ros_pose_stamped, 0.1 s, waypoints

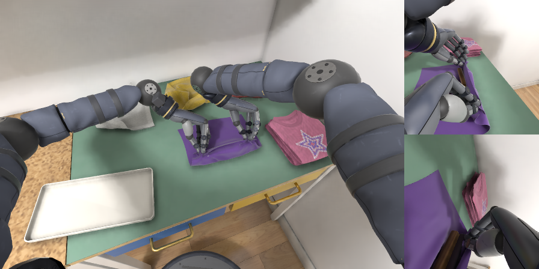R 517 -103 851, -61 -29 -74, 42 -91 1, 0, tips 14 41 125, 19 51 126, 3 48 126, -13 47 122, -28 49 109. L 453 37 851, -60 -29 -74, -42 91 -1, 0, tips 13 -41 124, 23 -49 125, 4 -50 127, -13 -47 122, -27 -49 109. Base. Head 5 52. Camera 125 7 1341, 61 5 -79, 9 -100 0
right_pose: {position: {x: 0.5165, y: -0.1033, z: 0.8513}, orientation: {x: 0.912, y: 0.198, z: -0.350, w: 0.082}}
right_gripper: {position: 0.0000}
right_thumb: {thumb_x: 0.0142, thumb_y: 0.0405, thumb_z: 0.1248}
right_index: {index_x: 0.0192, index_y: 0.0514, index_z: 0.1259}
right_middle: {middle_x: 0.0035, middle_y: 0.0481, middle_z: 0.1262}
right_ring: {ring_x: -0.0125, ring_y: 0.0472, ring_z: 0.1220}
right_little: {little_x: -0.0280, little_y: 0.0491, little_z: 0.1093}
left_pose: {position: {x: 0.4532, y: 0.0372, z: 0.8508}, orientation: {x: 0.197, y: -0.913, z: 0.083, w: 0.348}}
left_gripper: {position: 0.0000}
left_thumb: {thumb_x: 0.0125, thumb_y: -0.0412, thumb_z: 0.1244}
left_index: {index_x: 0.0226, index_y: -0.0489, index_z: 0.1252}
left_middle: {middle_x: 0.0036, middle_y: -0.0505, middle_z: 0.1269}
left_ring: {ring_x: -0.0128, ring_y: -0.0468, ring_z: 0.1220}
left_little: {little_x: -0.0272, little_y: -0.0489, little_z: 0.1094}
base: {forward: 0.0000, left: 0.0000, turn_left: 0.000}
head: {pan: 0.086, tilt: 0.906}

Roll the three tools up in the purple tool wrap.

right_pose: {position: {x: 0.5168, y: -0.1038, z: 0.8516}, orientation: {x: 0.913, y: 0.200, z: -0.345, w: 0.081}}
right_gripper: {position: 0.0003}
right_thumb: {thumb_x: 0.0191, thumb_y: 0.0709, thumb_z: 0.1103}
right_index: {index_x: 0.0196, index_y: 0.0332, index_z: 0.1179}
right_middle: {middle_x: 0.0049, middle_y: 0.0387, middle_z: 0.1212}
right_ring: {ring_x: -0.0125, ring_y: 0.0471, ring_z: 0.1220}
right_little: {little_x: -0.0279, little_y: 0.0496, little_z: 0.1093}
left_pose: {position: {x: 0.4530, y: 0.0365, z: 0.8513}, orientation: {x: 0.198, y: -0.913, z: 0.082, w: 0.346}}
left_thumb: {thumb_x: 0.0189, thumb_y: -0.0712, thumb_z: 0.1099}
left_index: {index_x: 0.0192, index_y: -0.0318, index_z: 0.1177}
left_middle: {middle_x: 0.0049, middle_y: -0.0389, middle_z: 0.1209}
left_ring: {ring_x: -0.0127, ring_y: -0.0476, ring_z: 0.1220}
left_little: {little_x: -0.0270, little_y: -0.0496, little_z: 0.1093}
head: {pan: 0.075, tilt: 0.899}
